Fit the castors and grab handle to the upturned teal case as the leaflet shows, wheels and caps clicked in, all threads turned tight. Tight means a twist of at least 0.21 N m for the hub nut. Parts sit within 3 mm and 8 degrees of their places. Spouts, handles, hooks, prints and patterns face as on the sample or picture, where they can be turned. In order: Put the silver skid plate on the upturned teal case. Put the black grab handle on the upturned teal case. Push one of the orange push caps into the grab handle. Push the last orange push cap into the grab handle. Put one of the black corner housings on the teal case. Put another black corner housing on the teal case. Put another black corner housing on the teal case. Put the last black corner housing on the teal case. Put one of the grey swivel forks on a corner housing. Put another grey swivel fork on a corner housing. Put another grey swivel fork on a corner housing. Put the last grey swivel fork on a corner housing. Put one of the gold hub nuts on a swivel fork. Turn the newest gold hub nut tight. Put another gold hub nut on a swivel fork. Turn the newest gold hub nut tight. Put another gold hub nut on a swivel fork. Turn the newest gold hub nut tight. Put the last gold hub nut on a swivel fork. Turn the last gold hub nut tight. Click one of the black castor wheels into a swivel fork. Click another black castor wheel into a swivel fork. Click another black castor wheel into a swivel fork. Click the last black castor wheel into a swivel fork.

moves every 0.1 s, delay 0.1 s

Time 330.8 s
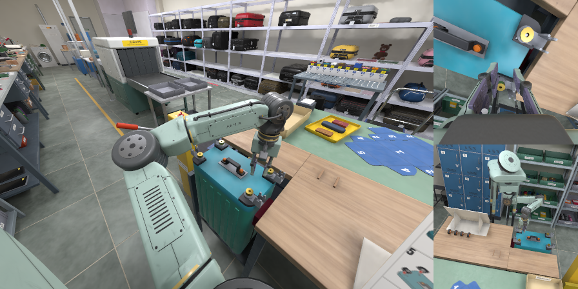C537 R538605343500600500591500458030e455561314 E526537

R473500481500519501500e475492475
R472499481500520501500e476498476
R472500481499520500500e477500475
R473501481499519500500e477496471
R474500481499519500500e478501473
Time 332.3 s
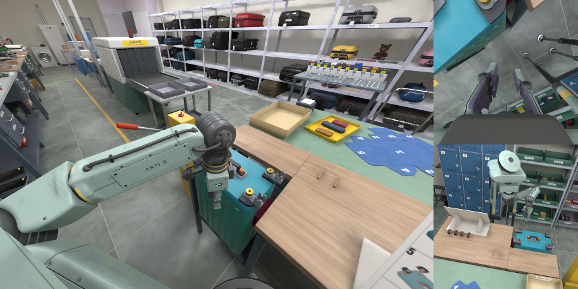C537 R498606315500600500515500401030e423560268 E526537

hold
R500500500
hold
B499499501
B498497502
B497494504
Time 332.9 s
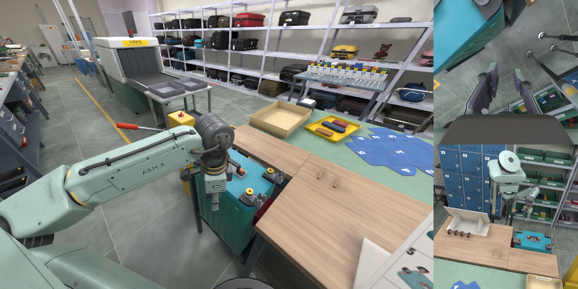C537 R497606315499600500513500401030e422561267 E526537

B495491505
B494488507
B492486509
B491484511
B490482512
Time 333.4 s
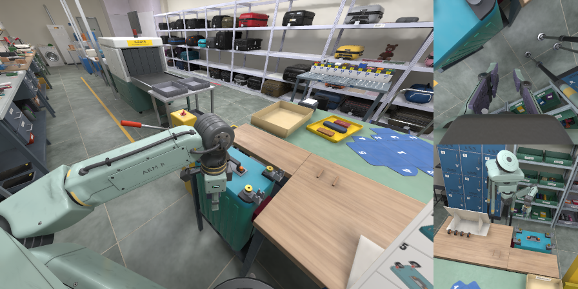C537 R497606315499600500513500401030e422561268 E526537

B489478513
B488476515
B486474516
B485472518
B484470519
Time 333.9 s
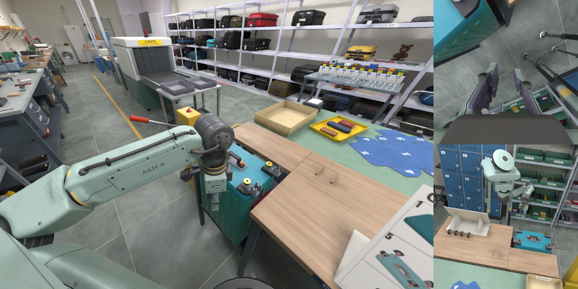C537 R497606315499600500513500401030e422561269 E526537

B483468521
B482466521
B481464522
B480462524
B480461525
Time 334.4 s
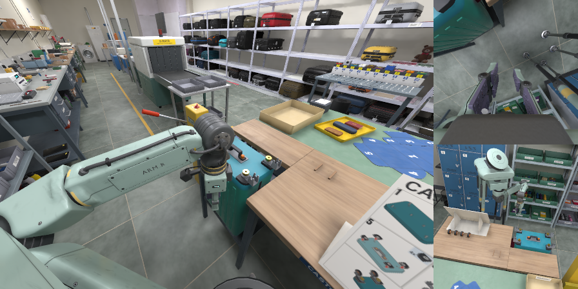C537 R497606315499600500513500401030e422561269 E526537

B479459526
B478457527
B477456528
B476455528
B476455528
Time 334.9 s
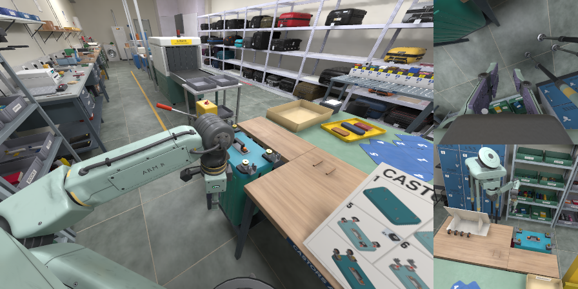C537 R497606315499600500513500401030e422561270 E526537

B476453530
B475452531
B475452531
B475452530
B475451530
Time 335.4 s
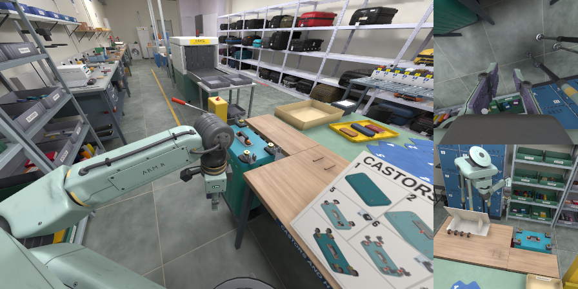C537 R497606315499600500513500401030e422561267 E526537

B475451531
B475451531
B474451531
B474450531
B475451531
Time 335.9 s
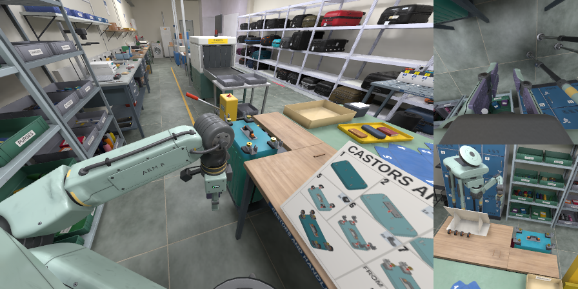C537 R497606315499600500513500401030e422561270 E526537

B475451531
B475452530
B475453530
B476455529
B477454529
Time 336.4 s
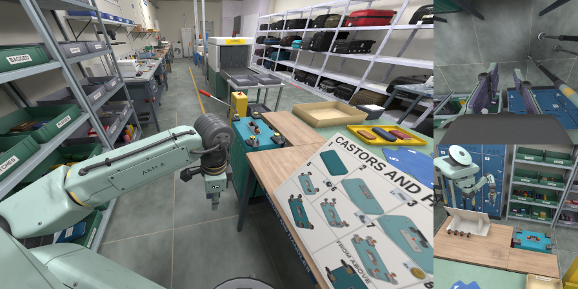C537 R497606315499600500513500401030e422561270 E526537

B477456527
B478457527
B478458526
B480460525
B480463523
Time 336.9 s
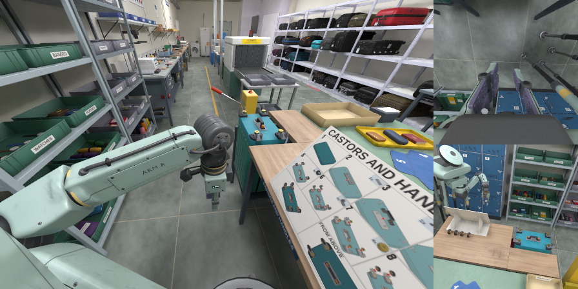C537 R497606315499600500513500401030e422561270 E526537

B481464523
B482466522
B483468521
B483469520
B485472517
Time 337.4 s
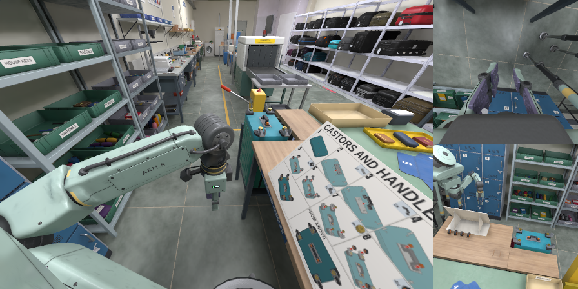C537 R497606315499600500513500401030e422561269 E526537

B486474516
B488477515
B489479514
B490481512
B491483510
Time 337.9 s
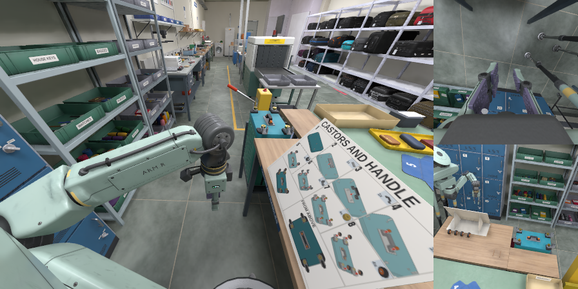C537 R497606315499600500513500401030e422561268 E526537

B492486508
B494489507
B495492506
B497494505
B498496503
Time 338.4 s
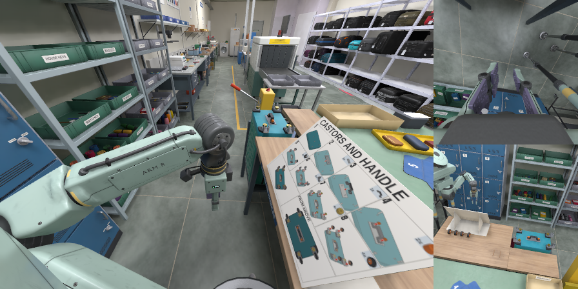C537 R497606315499600500513500401030e422561267 E526537

hold
B499497500
B498494501
B496490503
B495486504
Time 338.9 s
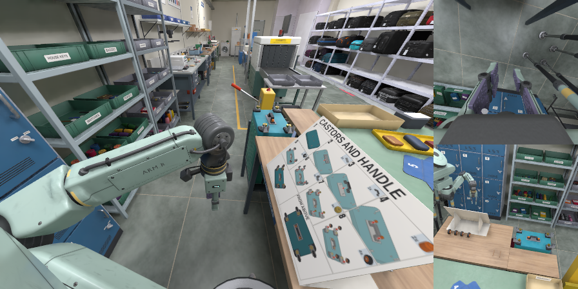C537 R497606315499600500513500401030e422561268 E526537

B494482505
B492478506
B491475507
B490472507
B489469508
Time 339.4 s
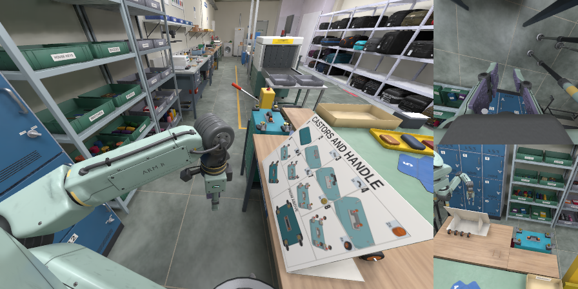C537 R497606315499600500513500401030e422561267 E526537

B488466509
B487463510
B486461511
B486459511
B486458511
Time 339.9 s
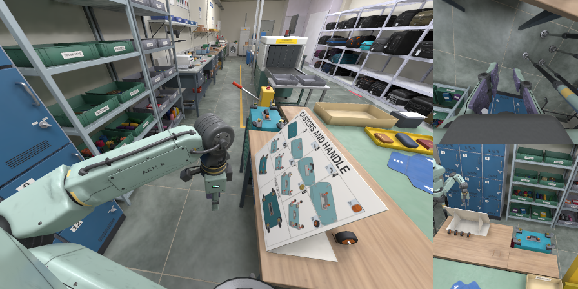C537 R497606315499600500513500401030e421561269 E526537

B485456512
B484454513
B484454513
B484453512
B484453513
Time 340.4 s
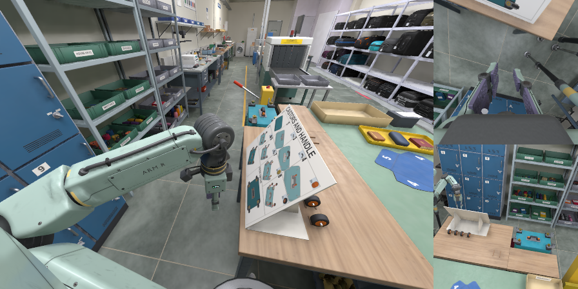C537 R497606315499600500513500401030e421561269 E526537

B484452513
B483453513
B484454512
B484455512
B485456512
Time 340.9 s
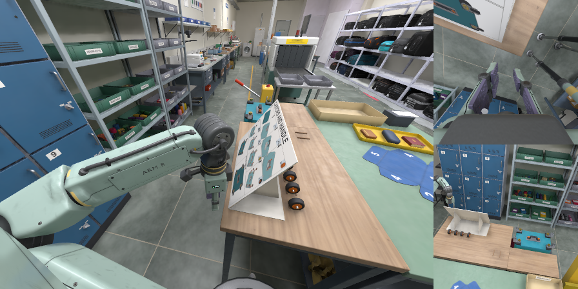C537 R497606315499600500513500401030e421561269 E526537

B485458512
B486460511
B487463510
B488465509
B489468509
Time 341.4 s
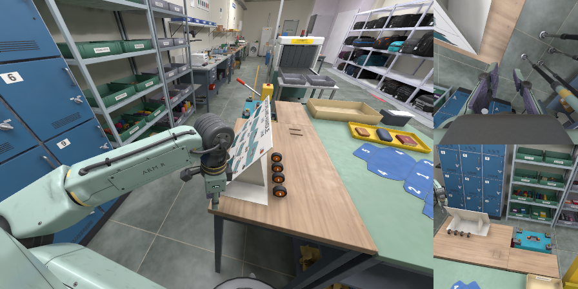C537 R497606315499600500513500401030e423561267 E526537

B490471508
B491474507
B492477506
B493480505
B494484504
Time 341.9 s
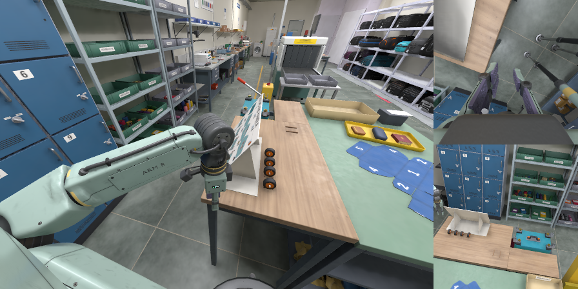C537 R497606315499600500513500401030e422561268 E526537

B496489503
B497493502
B499496501
B501497501
B503495502
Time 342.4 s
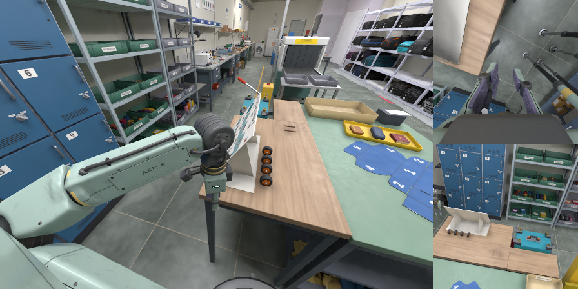C537 R497606315499600500513500401030e422561267 E526537

B505490503
B508484504
B511479505
B514474506
B517470507
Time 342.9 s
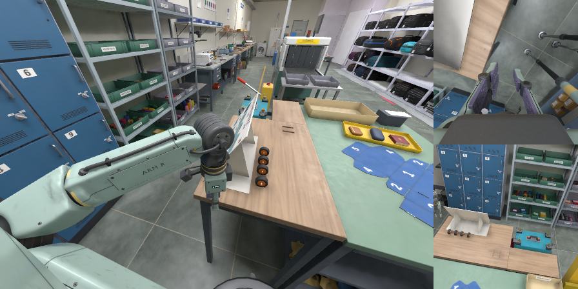C537 R497606315500600500513500401030e421561267 E526537

B518467508
B520463509
B521461510
B523458510
B524457510
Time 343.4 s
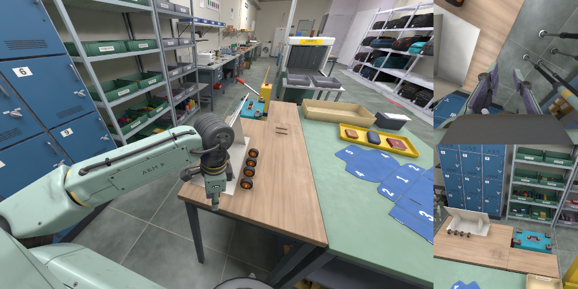C537 R497606315499600500513500401030e420561267 E526537

B525455511
B525456512
B525455512
B524456511
B524456510
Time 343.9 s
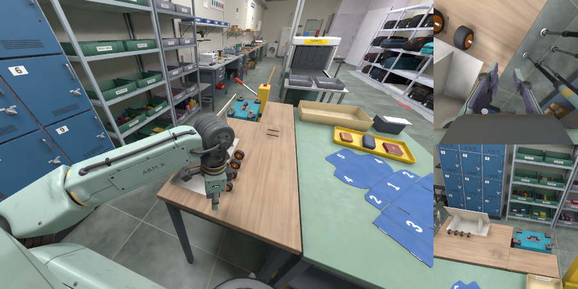C537 R497606315499600500513500401030e422561267 E526537

B523458510
B522460510
B519464509
B518468508
B516471507
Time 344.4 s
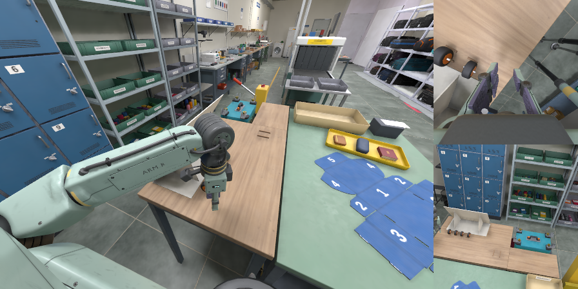C537 R497606315499600500513500401030e421561267 E526537

B514475506
B511479505
B508485504
B505490503
B503495502
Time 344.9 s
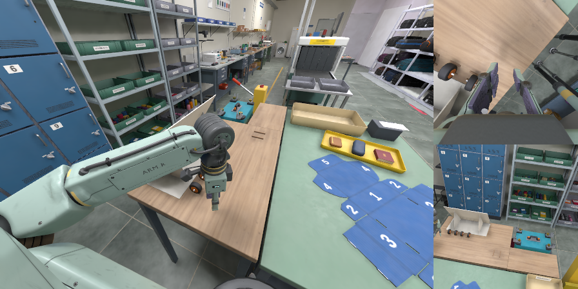C537 R497606315499600500513500401030e422561267 E526537

hold
hold
hold
hold
R499500501500501500500
R495499506500504500500
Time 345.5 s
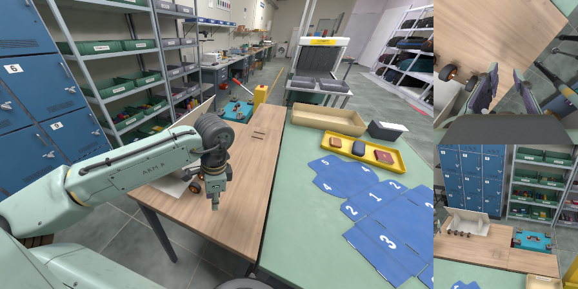C537 R497606315499600500513500401030e422561267 E526537

R489499513500508501500e500503502
R484500520500513502500e500495498
R480500525501517502500e501493497
R478499527501518502500e500500501
R477499527501518502500e501498501
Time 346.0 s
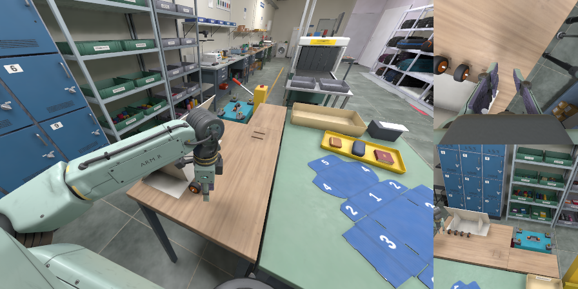C537 R490606324498600501493501400030e423560267 E526537

R477500527500518502500e503492501
R479500525500517502500e502496503
R483500521501514502500e501501505
R488500515501510501500
R493500508501506501500
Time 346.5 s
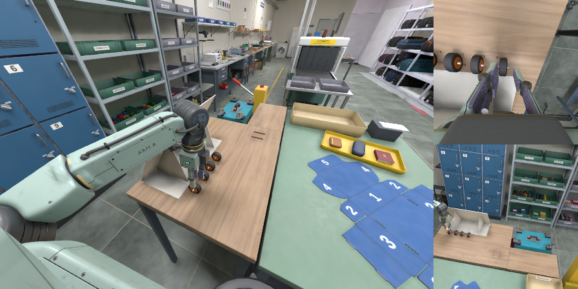C537 R480606336495600502465500406030e423560269 E526537

R498500503
R500500501500501501500
hold
hold
hold
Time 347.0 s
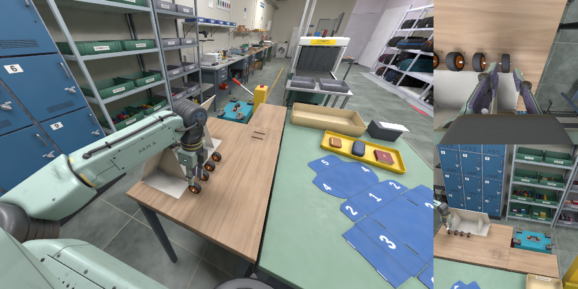C537 R479606338494600502461500408030e423560270 E526537

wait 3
R499509501
R499518501500500499500
R499522500
R499518500500500500479e498506498
R500511500
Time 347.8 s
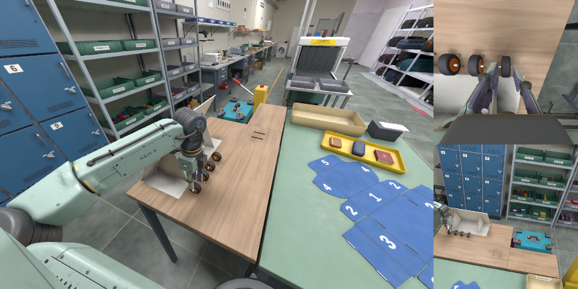C537 R479613338495600502461500408030e422564270 E526537

R501505500
R500502500
hold
hold
hold
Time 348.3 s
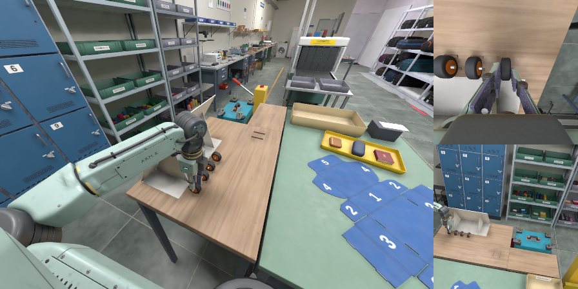C537 R479614338495600502461500408019e422564270 E526537

hold
R501489499500501500500
R503477496500502500500
R510465489500504499500
R518463482499506499500e505481498
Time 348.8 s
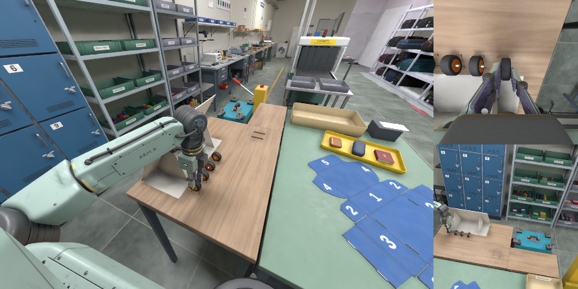C537 R479608337495600503459500409019e423563269 E526537

R526466474499510499500e506481499
R531474468498512499500e505486501
R535483464498513498500e503492502
R536490463498514498500e504494505
R536495463498514498500e504495507
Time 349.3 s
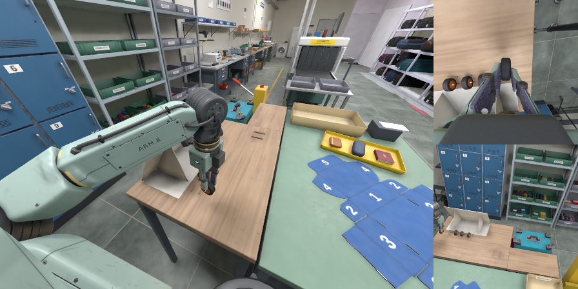C537 R494595322497600502443500418019e425555269 E526537

R534497464498513498500e505496510
R529499470498511498500e505496510
R522500478499508498500
R511501488499504499500
hold
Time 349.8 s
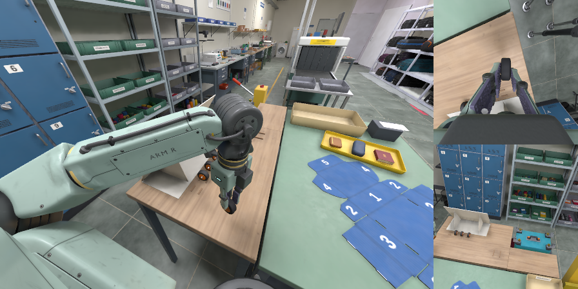C537 R507593307499600501429500430019e427553272 E526537

hold
hold
B499501500
B497505500
R500499500 B495510499
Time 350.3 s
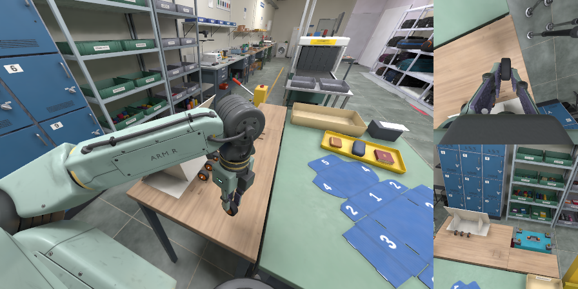C537 R508594306500600500428500431019e427553273 E526537

B492515498
B489519498
B486524498
B484528498
B482532497
